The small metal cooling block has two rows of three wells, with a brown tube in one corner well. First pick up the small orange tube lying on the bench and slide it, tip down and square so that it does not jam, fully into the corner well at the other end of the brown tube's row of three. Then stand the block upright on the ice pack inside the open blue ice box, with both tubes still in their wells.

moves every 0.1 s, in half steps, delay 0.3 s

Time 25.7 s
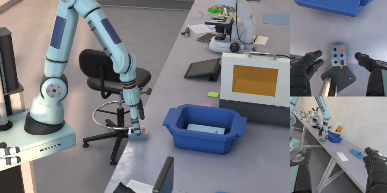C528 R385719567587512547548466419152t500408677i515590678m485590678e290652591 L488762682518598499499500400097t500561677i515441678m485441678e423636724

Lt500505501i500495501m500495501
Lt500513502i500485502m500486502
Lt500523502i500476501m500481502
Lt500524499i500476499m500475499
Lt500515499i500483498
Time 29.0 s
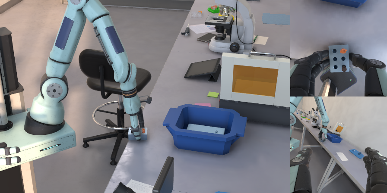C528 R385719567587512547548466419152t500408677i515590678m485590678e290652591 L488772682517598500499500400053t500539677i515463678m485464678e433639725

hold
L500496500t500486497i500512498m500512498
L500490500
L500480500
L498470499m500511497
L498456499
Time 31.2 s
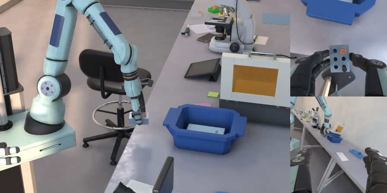C528 R385719567587512547548466419152t500408677i515590678m485590678e290652591 L490752681517598500499500400051t500540676i515467678m485466678e420636730

L520478498e515508513
L520480498e515508511
L520484498e515506507
L520488498e514506503
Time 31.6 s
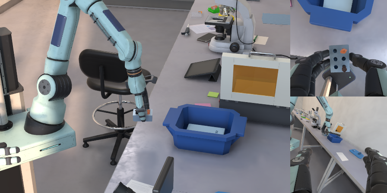C528 R385719567587512547548466419152t500408677i515590678m485590678e290652591 L494748681517599499498500400051t500540676i515467678m485466678e423637733

L520488498e515506501
L522488499e516506503
L522488499e516506503
L520488498e516506503
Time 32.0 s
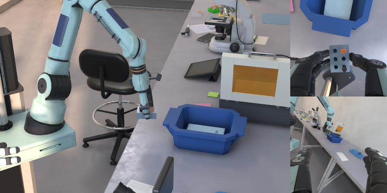C528 R385719567587512547548466419152t500408677i515590678m485590678e290652591 L499745681517599500498500400051t500540676i515467678m485466678e426638734

L520488498e516506503
L520488498501502498500e516506503
L520490498e516508503
L520490498e516508501
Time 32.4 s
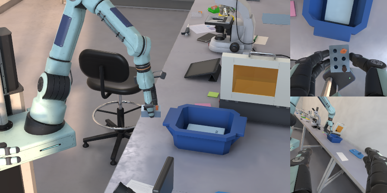C528 R385719567587512547548466419152t500408677i515590678m485590678e290652591 L503743681517599500498500400051t500540676i515467678m485466678e429640735

L520492498e515506499
L520492498e515506499
L520492498e516508501
L520492498e518508502
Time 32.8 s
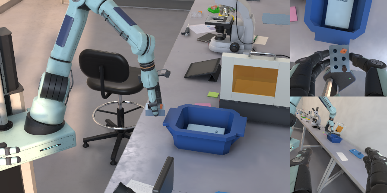C528 R385719567587512547548466419152t500408677i515590678m485590678e290652591 L508741680518598500497500400051t500540676i515467678m485466678e433641735

L522492499e516508501
L520492498e517508499
L520492496e516508501
L520492498e517508499
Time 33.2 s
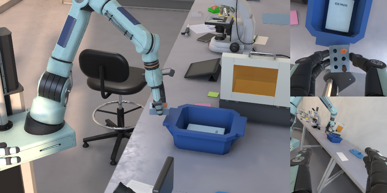C528 R385719567587512547548466419152t500408677i515590678m485590678e290652591 L512740680517598500497500400051t500540676i515467678m485466678e436642735

L522492499e518510502
L526494498e524514504
L528494497500502500500
L531494496
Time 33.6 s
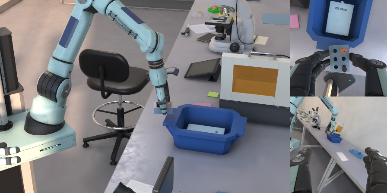C528 R385719567587512547548466419152t500408677i515590678m485590678e290652591 L516739680518598500497500400051t500540676i515467678m485466678e439644735

L530492497e540528520
L530492497e541530522
L530494497e538530519
L544494496e551542517
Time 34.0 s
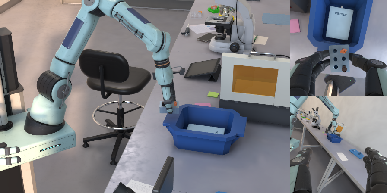C528 R385719567587512547548466419152t500408677i515590678m485590678e290653591 L523738679517599500496500400051t500540676i515467678m485466678e447649738

L564494492
L583496492498502499500
L594502491
L595510492501502498500
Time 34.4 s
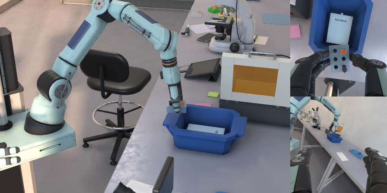C528 R385719567587512547548466419152t500408677i515590678m485590678e290652591 L530737678517598500496500400051t500540676i515467678m485466678e455655741

L589522492501502498500
L574530493i500512496
L546532496499502497500
L522528497
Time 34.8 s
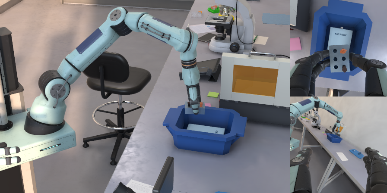C528 R385719567587512547548466419152t500408677i515590678m485590678e290652591 L552739676517599499495500400051t500540676i515467678m485466678e474672737

L509514499
hold
hold
hold
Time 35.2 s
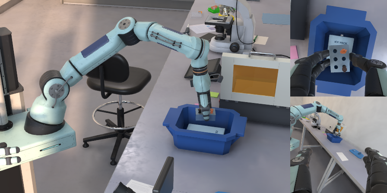C528 R385719567587512547548466419152t500408677i515590678m485590678e290652591 L559746676517599499494500400051t500540676i515467678m485467678e480679735

hold
hold
L497496501
hold
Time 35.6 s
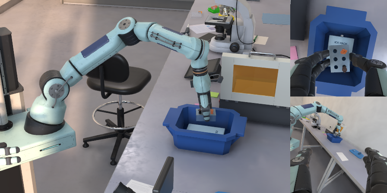C528 R385719567587512547548466419152t500408677i515590678m485590678e290652591 L559746676518598499494500400051t500540676i515467678m485467678e479679735

L498496499
hold
hold
L500516500
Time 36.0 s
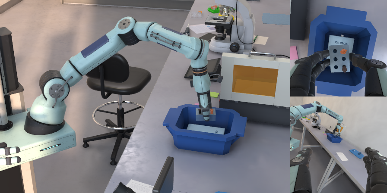C528 R385719567587512547548466419152t500408677i515590678m485590678e290652591 L559745676518598499494500400051t500540676i515467678m485467678e479679735

L500534500
L499548502
L499550502
L497548501e509516505
L500544500e508514503
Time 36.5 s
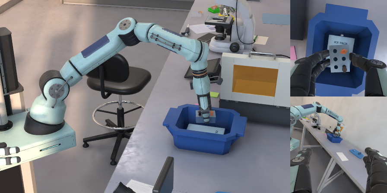C528 R385719567587512547548466419152t500408677i515590678m485590678e290652591 L559749676518598499494500400051t500540676i515467678m485467678e480680736

L498534499e508512501
L498524499e506510502
L500514500500500500500e504506501
L500510500
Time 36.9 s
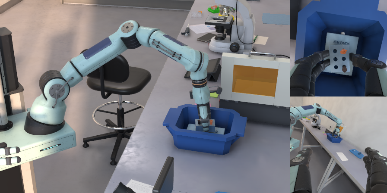C528 R385719567587512547548466419152t500408677i515590678m485590678e290653591 L559759676518598499494500400051t500540676i515467678m485467678e482684737

hold
hold
hold
hold
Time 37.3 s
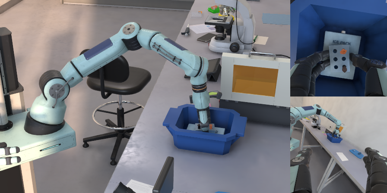C528 R385719567587512547548466419152t500408677i515590678m485590678e290652591 L559764676517598499494500400051t500540676i515467678m485467678e483686738

hold
L499500502
L499504502
L500506500
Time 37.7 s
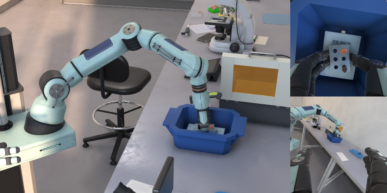C528 R385719567587512547548466419152t500408677i515590678m485590678e290652591 L559764676517598499494500400051t500540676i515467678m485467678e483686738

L500498500
hold
hold
hold
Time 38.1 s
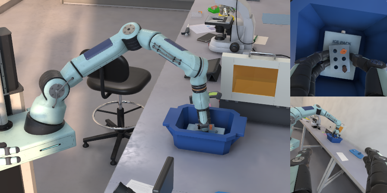C528 R385719567587512547548466419152t500408677i515590678m485590678e290652591 L559764676517598499494500400051t500540676i515467678m485467678e483686738

hold
hold
L498500499t500490498i500509498m500508498
Lt500497500i500503500m500503500
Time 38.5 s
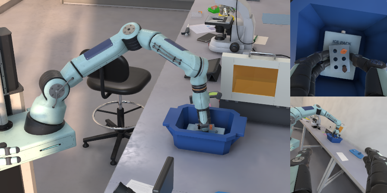C528 R385719567587512547548466419152t500408677i515590678m485590678e290652591 L559764676517598499494500400051t500540676i515467678m485467678e483686738

Lt500501500i500499500m500499500
L500500500
Li500499500m500499500
Lt500501500i500499500m500499500
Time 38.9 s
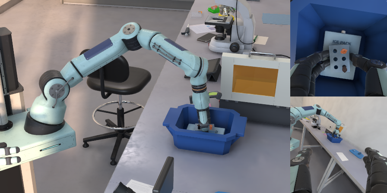C528 R385719567587512547548466419152t500408677i515590678m485590678e290652591 L559764676517598499494500400052t500541677i515466678m485466678e483686738

Lt500503500i500497500m500497500
Lt500504500i500496500m500496500
hold
Lt500501500i500496500m500496500
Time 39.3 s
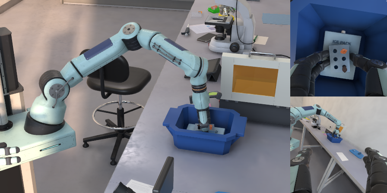C528 R385719567587512547548466419152t500408677i515590678m485590678e290652591 L559764676517598499494500400055t500542677i515465678m485465678e483686738

L500496500i500496500m500496500
L498480499t500501500i500495500m500495500
L494458500i500496500m500496500
L485432501
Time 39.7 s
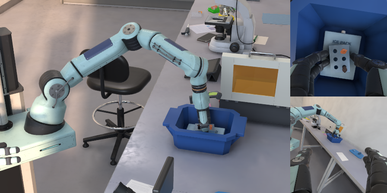C528 R385719567587512547548466419152t500408677i515590678m485590678e290652591 L559764676517598499494500400062t500545677i515460678m485460678e483686738

L476414503
L461406502
L450406504
L439410505e442430504
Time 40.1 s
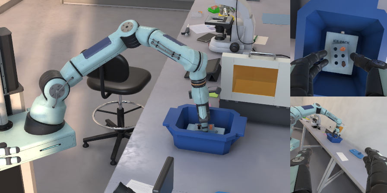C528 R385719567587512547548466419152t500408677i515590678m485590678e290652591 L557756676517598499494500400067t500546677i515457678m485456678e480682738

L437418504
L446436503
L461458504
L478480503e488490504
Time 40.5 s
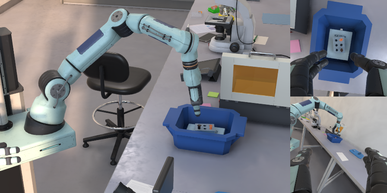C528 R385719567587512547548466419152t500408677i515590678m485590678e290652591 L547737677518598499494500400067t500546677i515456678m485456678e470668739

hold
hold
hold
L500500500
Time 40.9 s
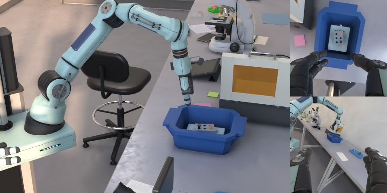C528 R385719567587512547548466419152t500408677i515590678m485590678e290653591 L538726677518598499494500400067t500546677i515456678m485456678e462661740

hold
hold
hold
hold
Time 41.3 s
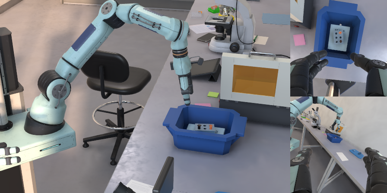C528 R385719567587512547548466419152t500408677i515590678m485590678e290652591 L539727677517598499494500400067t500546677i515456678m485456678e463661740

hold
hold
hold
hold
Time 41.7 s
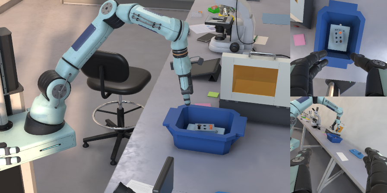C528 R385719567587512547548466419152t500408677i515590678m485590678e290652591 L539727677517598499494500400067t500546677i515456678m485456678e463661740

hold
hold
hold
hold
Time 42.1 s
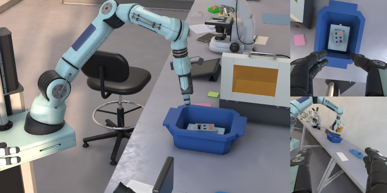C528 R385719567587512547548466419152t500408677i515590678m485590678e290652591 L539727677517598499494500400067t500546677i515456678m485456678e463661740

done
